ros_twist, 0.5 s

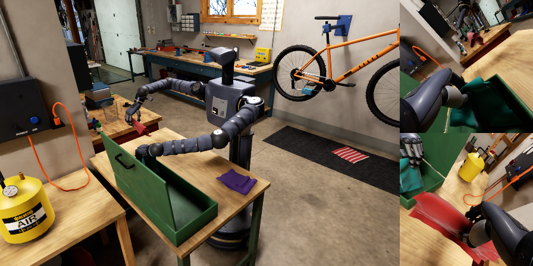R 493 -417 248, 2 0 -100, 99 10 2, 29, tips 16 25 124, 21 70 125, 4 69 125, -13 67 122, -27 66 109. L 607 -118 166, 0 -39 -92, -1 92 -39, 0, tips 17 -43 123, 21 -57 126, 4 -54 125, -13 -49 121, -28 -50 110. Base. Camera 1137 960 926, -59 -66 -46, -74 67 -2

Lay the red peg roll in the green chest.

right_twist: {linear: {x: 0.000, y: 0.000, z: 0.000}, angular: {x: 0.00, y: 0.00, z: 0.00}}
right_gripper: {position: 0.014}
right_thumb: {thumb_x: 0.000, thumb_y: 0.000, thumb_z: 0.000}
right_index: {index_x: 0.000, index_y: 0.000, index_z: 0.000}
right_middle: {middle_x: 0.000, middle_y: 0.000, middle_z: 0.000}
right_ring: {ring_x: 0.000, ring_y: 0.000, ring_z: 0.000}
right_little: {little_x: 0.000, little_y: 0.000, little_z: 0.000}
left_twist: {linear: {x: -0.001, y: 0.014, z: -0.028}, angular: {x: -0.01, y: -0.01, z: 0.00}}
left_gripper: {position: 0.000}
left_thumb: {thumb_x: 0.000, thumb_y: 0.000, thumb_z: 0.000}
left_index: {index_x: 0.000, index_y: 0.000, index_z: 0.000}
left_middle: {middle_x: 0.000, middle_y: 0.000, middle_z: 0.000}
left_ring: {ring_x: 0.000, ring_y: 0.000, ring_z: 0.000}
left_little: {little_x: 0.000, little_y: 0.000, little_z: 0.000}
cmd_vel: {linear: {x: 0.000, y: 0.000}, angular: {z: 0.000}}
